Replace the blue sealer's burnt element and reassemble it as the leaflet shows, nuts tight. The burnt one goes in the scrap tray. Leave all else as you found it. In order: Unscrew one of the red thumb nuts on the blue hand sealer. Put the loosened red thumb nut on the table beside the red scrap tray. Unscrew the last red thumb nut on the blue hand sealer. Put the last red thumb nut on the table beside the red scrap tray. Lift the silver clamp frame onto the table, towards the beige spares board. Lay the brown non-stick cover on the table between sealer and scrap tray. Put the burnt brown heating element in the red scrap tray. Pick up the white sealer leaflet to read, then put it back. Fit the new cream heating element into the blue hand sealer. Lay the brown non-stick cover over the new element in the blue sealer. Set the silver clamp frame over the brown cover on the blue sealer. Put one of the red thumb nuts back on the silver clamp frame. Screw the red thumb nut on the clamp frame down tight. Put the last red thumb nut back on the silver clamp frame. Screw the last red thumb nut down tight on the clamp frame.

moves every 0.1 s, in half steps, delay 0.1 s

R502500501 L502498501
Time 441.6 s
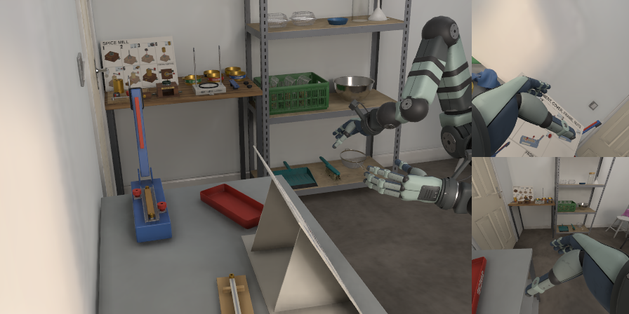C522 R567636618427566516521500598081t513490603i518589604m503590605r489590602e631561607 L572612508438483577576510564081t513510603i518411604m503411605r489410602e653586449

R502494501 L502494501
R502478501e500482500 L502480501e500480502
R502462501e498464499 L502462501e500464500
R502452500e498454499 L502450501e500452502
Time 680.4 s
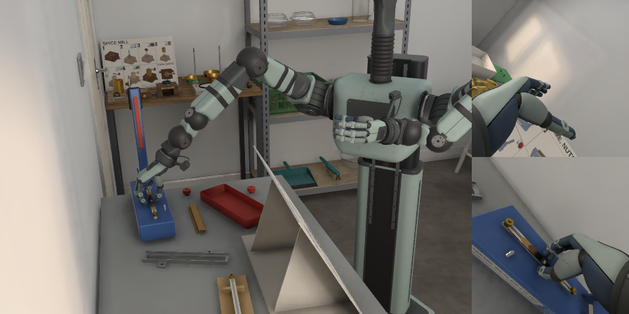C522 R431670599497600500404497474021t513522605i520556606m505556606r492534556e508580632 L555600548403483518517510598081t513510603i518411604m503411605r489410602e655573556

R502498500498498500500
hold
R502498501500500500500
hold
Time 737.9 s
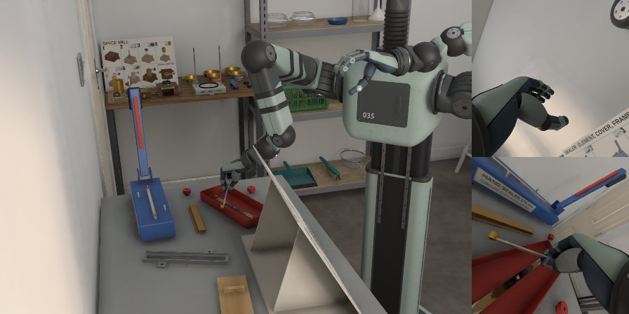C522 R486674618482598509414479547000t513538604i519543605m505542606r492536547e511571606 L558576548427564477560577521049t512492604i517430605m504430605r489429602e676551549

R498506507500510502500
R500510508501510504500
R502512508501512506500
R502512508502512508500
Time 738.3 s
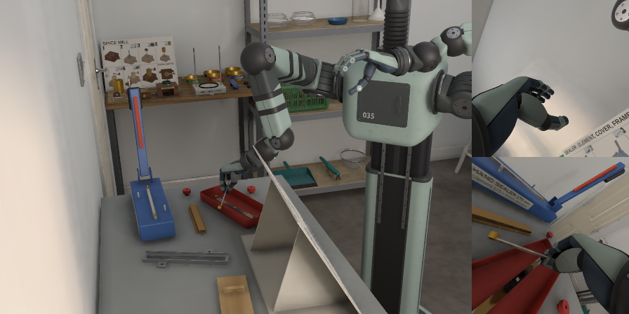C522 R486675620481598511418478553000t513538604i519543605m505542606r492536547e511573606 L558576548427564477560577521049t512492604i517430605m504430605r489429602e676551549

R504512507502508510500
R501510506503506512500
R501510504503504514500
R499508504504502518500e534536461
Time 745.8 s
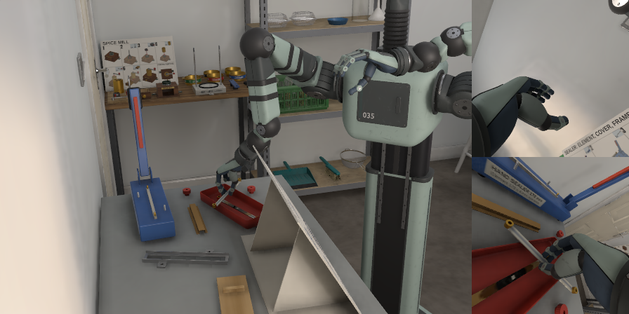C522 R485676620497600501409497541008t513529604i520550605m506550605r492534549e511564612 L558576548427564477560577521049t512492604i517430605m504430605r489429602e676551549

R502482501
R502488501r500501499
hold
hold
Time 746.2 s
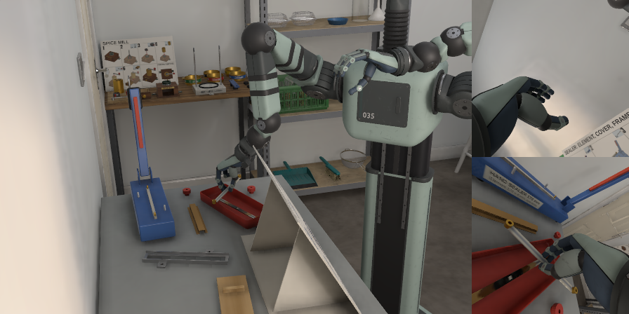C522 R485673620497600501409497541008t513529604i520550605m506550605r492535547e512561614 L558576548427564477560577521049t512492604i517430605m504430605r489429602e676551549

hold
R485466495502486500500
R466438486502472500500
R441446477500466500500
R419474470502468500500
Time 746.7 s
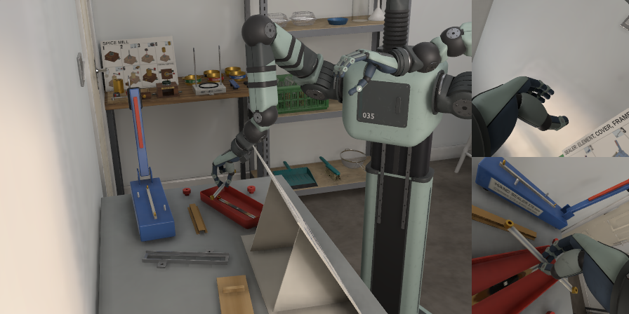C522 R481667619497600501405496532008t513529604i520550605m506550605r492536547e513555620 L558576547427564477561577521049t512492604i517430605m504430605r489429602e676551549

R405490463502470500500
R404494459502470500500
R405496463502470501500
R407494465500470502500
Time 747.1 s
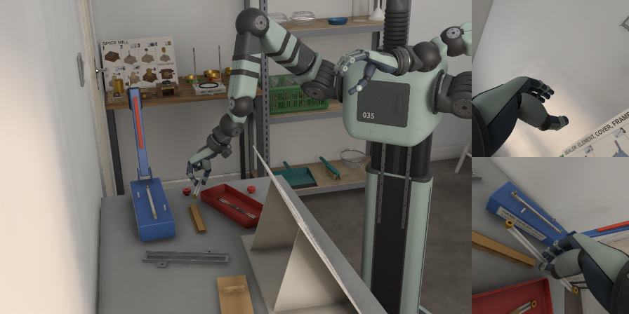C522 R463663612497600502401497510008t513529604i520550605m506550605r492536547e508554630 L557576548427564477561577521049t512492604i517430605m504430605r489429602e676551549

R407494465500470502500t502509497r499501500
R407494463502470501500
R407496463502470501500
R414498465500472500500
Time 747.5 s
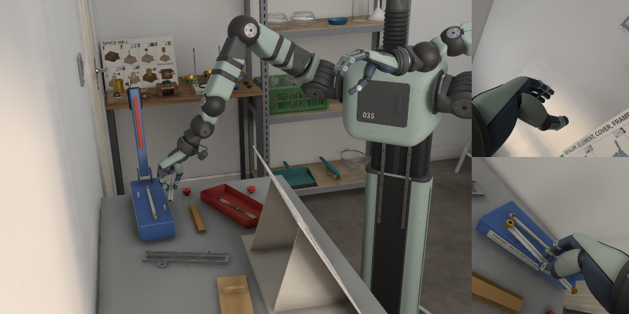C522 R442662604497600503401497488008t513529604i520550605m506550605r491536547e502559633 L558576548427564477560577521049t512492604i517430605m504430605r489429602e676551549

R446508480500482500500
R482516494
R502512500
Rt500508498
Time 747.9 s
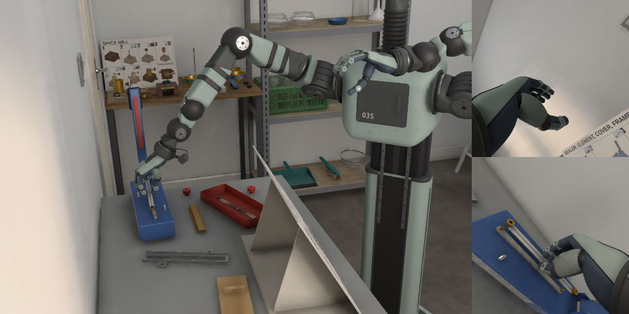C522 R430664599497600503403498475008t513529604i520550605m506550605r491537547e498566632 L557576548427564477561577521049t512492604i517430605m504430605r489429602e676551549

hold
hold
R504502499500498502500
R504504499502496501500
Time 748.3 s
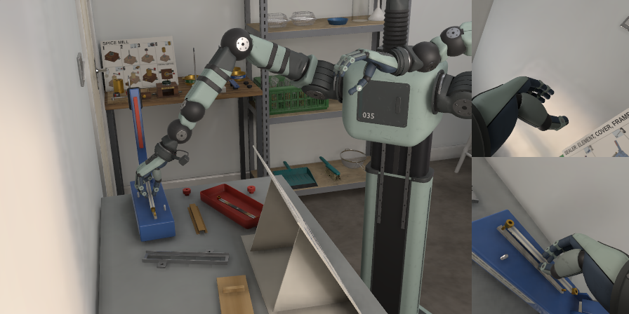C522 R430665599496600503403497475008t513529605i520550605m506550605r491537547e498567632 L558576548427564477561577521049t512492604i517430605m504430605r489429602e676551549

hold
hold
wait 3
R504496501
hold
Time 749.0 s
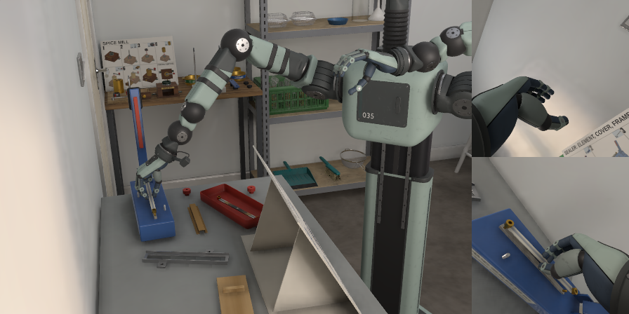C522 R430666599496600504404497473008t513529605i520550605m506550605r491537547e497567632 L558576548427564477561577521049t512492604i517430605m504430605r489429602e676551549

hold
hold
R502498500498500500500
hold
R502496501
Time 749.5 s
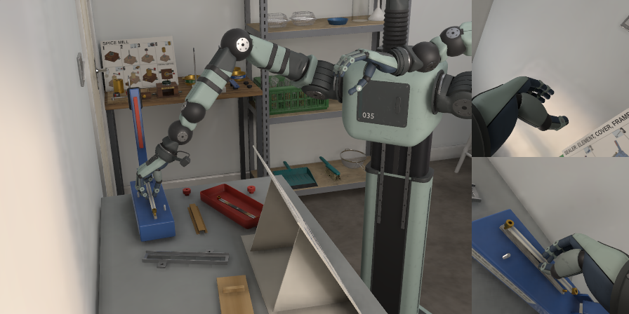C522 R431665599496600503404497473008t513529605i520550605m506550605r491537547e498567632 L558576548427564477561577521049t512492604i517430605m504430605r489429602e676551549

hold
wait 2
R502500501
R502500501502500501500
R502502501
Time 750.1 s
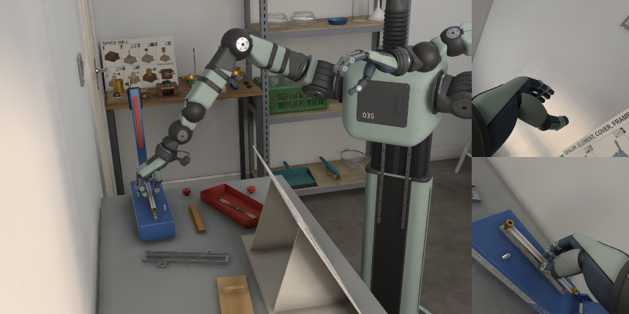C522 R431665599496600503404497473008t513529605i520550605m506550605r491537547e498567632 L558576548427564477561577521049t512492604i517430605m504430605r489429602e676551549

R502502500502500500500
R502502501
R502502501
hold
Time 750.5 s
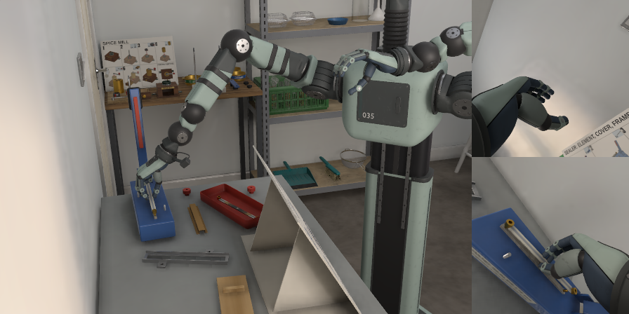C522 R431666599496600505404497473008t513529605i520550605m506550605r491537547e497568631 L557576548427564477561577521049t512492604i517430605m504430605r489429602e676551549

hold
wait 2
R504498499
hold
hold
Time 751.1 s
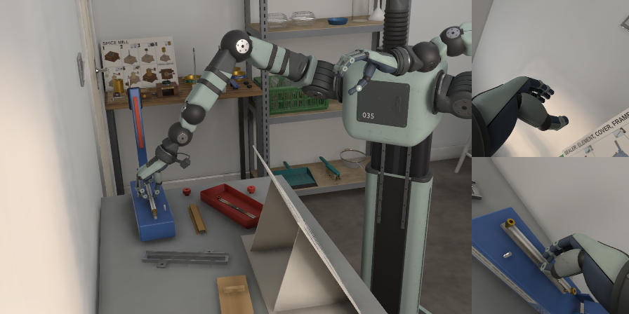C522 R431667599496600505404497473008t513529605i520550605m506550605r491537547e497568631 L558576548427564477561577521049t512492604i517430605m504430605r489429602e676551549

hold
R502500501498500500500
R500502502
R500504502496500499500
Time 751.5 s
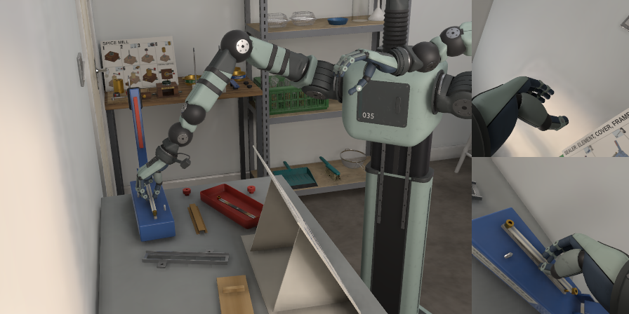C522 R431667599496600504404497473008t513529605i520550605m506550605r491537547e497568631 L558576548427564477561577521049t512492604i517430605m504430605r489429602e676551549

hold
R502500501
hold
hold
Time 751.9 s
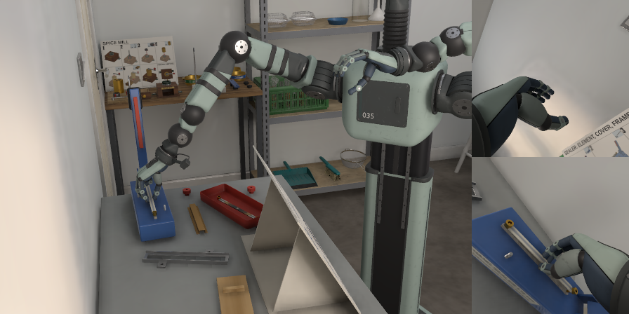C522 R430668599496600502404497473008t513529605i520550605m506550605r491537547e497569632 L557576548427564477561577521049t512492604i517430605m504430605r489429602e676551549

hold
R502500501498502500500
R503500503
R503502503496500499500
R502500501496500499500
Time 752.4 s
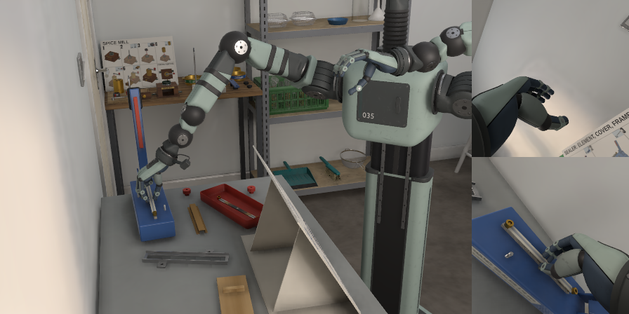C522 R431668599496600501403497474008t513529605i520550605m506550605r491537547e497569632 L557576548427564477561577521049t512492604i517430605m504430605r489429602e676551549

R502500501496500499500
hold
hold
hold
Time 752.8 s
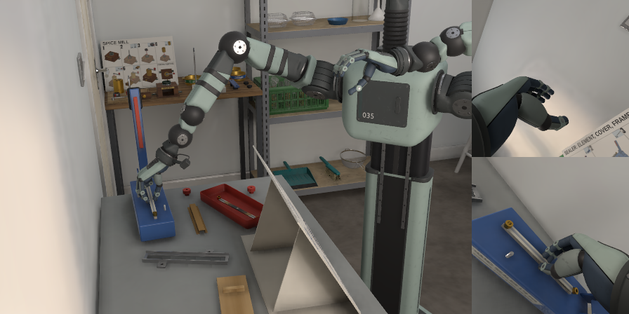C522 R431669599497600499403497474008t513529605i520550605m506550605r491537547e496569633 L557576548427564477561577521049t512492604i517430605m504430605r489429602e676551549

R502500501
R502502501498500499500
hold
hold
hold
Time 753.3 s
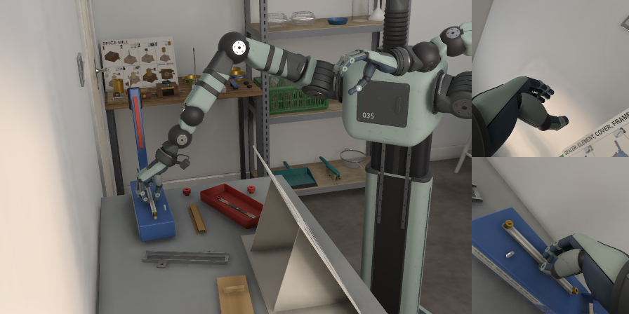C522 R431669599498600498403497474008t513529605i520550605m506550605r491537547e495570634 L557576548427564477561577521049t512492604i517430605m504430605r489429602e676551549

hold
R502498500
R502500500498500500500
R502500501
R502500501
hold
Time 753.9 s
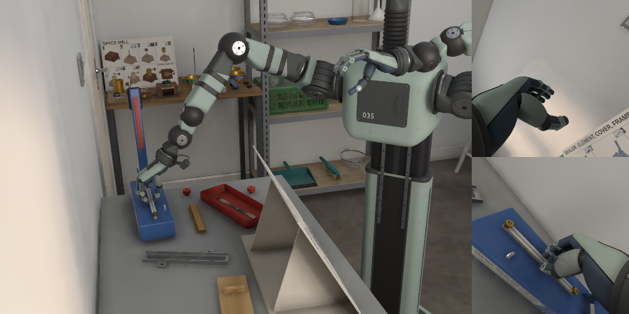C522 R431670599498600497403497474008t513529605i520550605m506550605r491537547e495570634 L557576548427564477561577521049t512492604i517430605m504430605r489429602e676551549

hold
Rt500507498i500497499m499497499
Rt500502500i500499500m500499500
Rt500499500i500501500m500501500
hold
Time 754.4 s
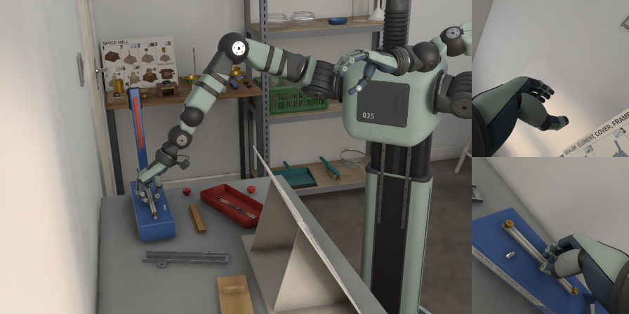C522 R430670599498600497403497474009t513529605i520550606m505550605r491537547e495570634 L557576548427564477561577521049t512492604i517430605m504430605r489429602e676551549

Rt500499500i500501500m500501500
Ri500501500m500501500
Rt500497500i500503500m500503500
Rt500494500i500506500m500506500r500499502
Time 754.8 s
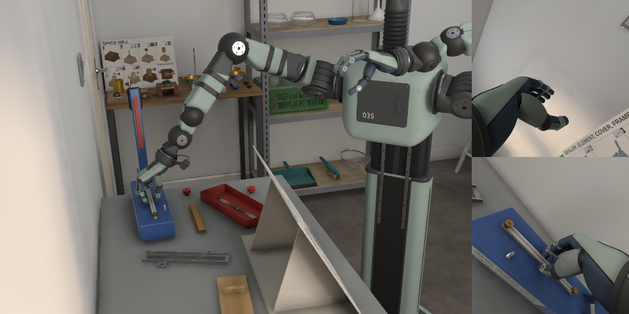C522 R430670599498600497403497474012t513527605i520551606m505551605r491537547e495570634 L557576548427564477561577521049t512492604i517430605m504430605r489429602e676551549

Rt500492500i500508500m500508500r500498505
Rr501498506
Rr501499505
Rr500499503
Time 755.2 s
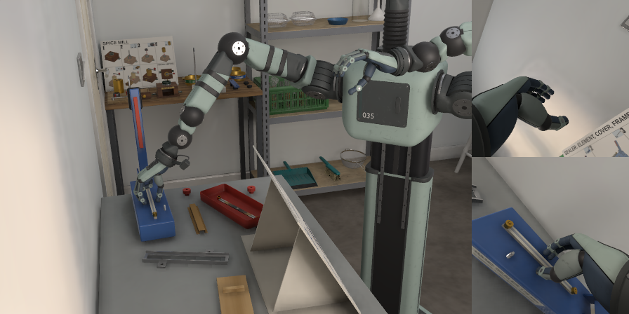C522 R430670599498600497403497474027t512520605i520559606m506559605r491534552e495570634 L557576548427564477561577521049t512492604i517430605m504430605r489429602e676551549

Rr500500502
hold
R502496501r500500501
R502490501
R502484501
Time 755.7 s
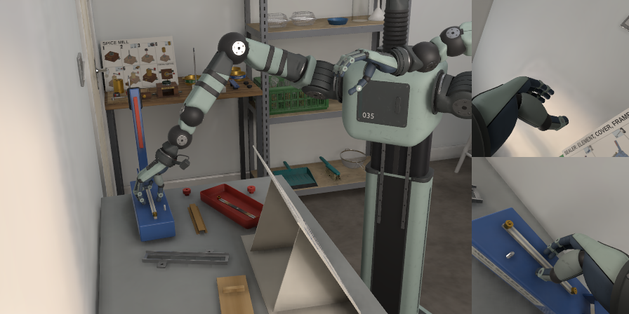C522 R430669599498600497403497474029t512519605i520560606m506560605r492534555e495570634 L557576548427564477561577521049t512492604i517430605m504430605r489429602e676551549

R502472501
R508464500
R543462500
R582470499
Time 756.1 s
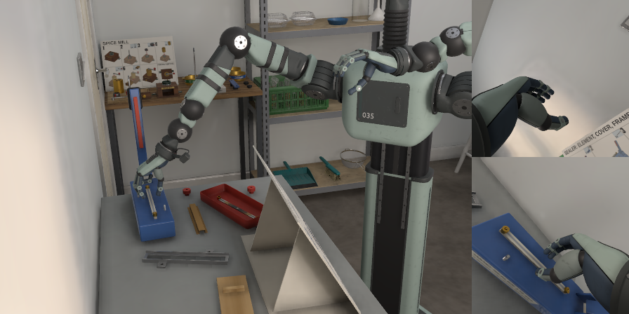C522 R432664599498600497403497474029t512519605i520560606m506560605r492534555e497566635 L557576548427564477561577521049t512492604i517430605m504430605r489429602e676551549

R601480501502502500500
R605494500e528464495
R600514499503500497500
R589536501
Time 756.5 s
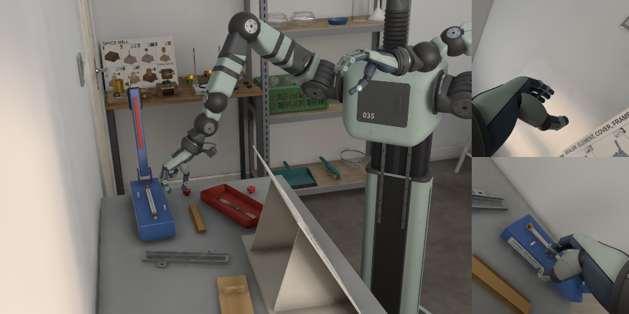C522 R452661598498600498403497475029t512519605i520560606m506560605r492534555e503557636 L558576548427564477560577521049t512492604i517430605m504430605r489429602e676551549

R556566503
R525582502502500500500
R506558501
R502522501
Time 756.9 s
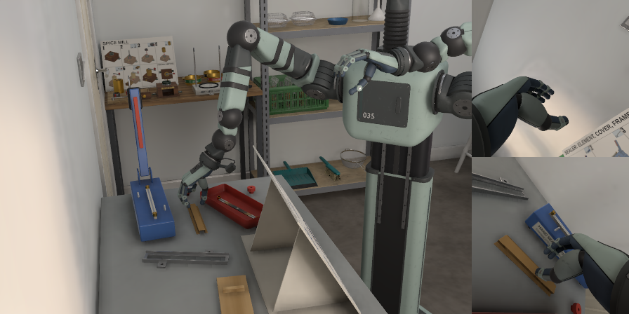C522 R462675598499600500403499475029t512518605i520560606m506560605r492534555e502562629 L558576548427564477561577521049t512492604i517430605m504430605r489429602e676551549

hold
R503496503
R502498501
R502510500500502500500
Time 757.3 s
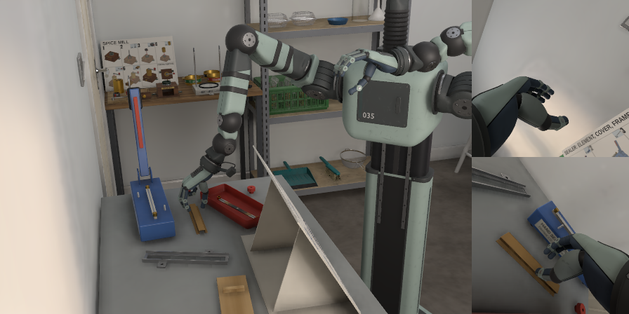C522 R462676598499600500403499475029t512518605i520560606m506560605r492534555e501564628 L558576548427564477560577521049t512492604i517430605m504430605r489429602e676551549

R502522500
R502528501500502500500
R502526501
R503518503
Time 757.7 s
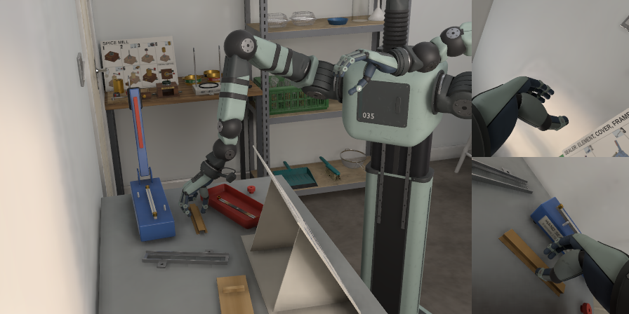C522 R462681598499600500403499476029t512518605i520560606m506560605r492534555e500567626 L557576548427564477561577521049t512492604i517430605m504430605r489429602e676551549

R502510501
R502504500500500500500
hold
R500498502
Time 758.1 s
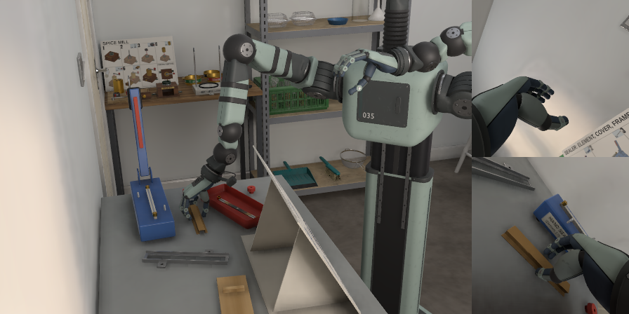C522 R463684598499600500403499476029t512518605i520560606m506560605r492534555e499570625 L558576548427564477561577521049t512492604i517430605m504430605r489429602e676551549

hold
Rt500504500i500497500m500498500
Rt500507500i500494500m500495500
Ri500494500m500495500
Rt500506500i500494500m500494500
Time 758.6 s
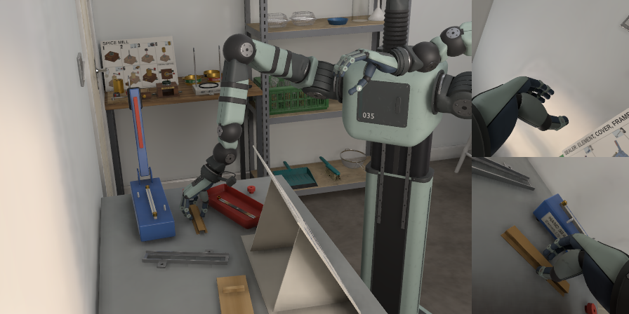C522 R462683598499600500403499476021t512523605i520556606m506557605r492534555e499570625 L558576548427564477561577521049t512492604i517430605m504430605r489429602e676551549

Rt500506500i500494500m500494500
Rt500501500i500499500m500494500
Rt500505498i499497499m500499499
R502500501t501510497i499495498m500498498r500500499
Rt502515495i499494498m499496497r500500497
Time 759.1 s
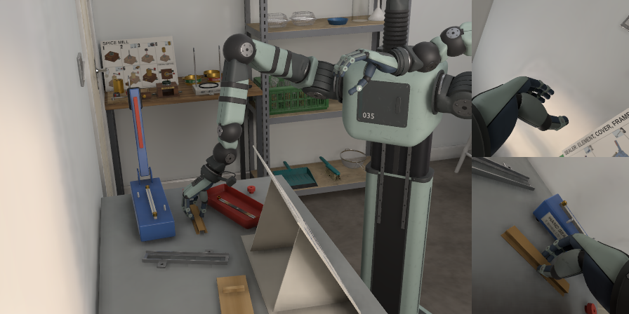C522 R462683598499600500403499476015t512524605i520552606m506552606r492534555e499570625 L558576548427564477561577521049t512492604i517430605m504430605r489429602e676551549

Ri499493498m499495498
Rr500500498
Rt501513496r500500498
Rm500494498r500500498
hold
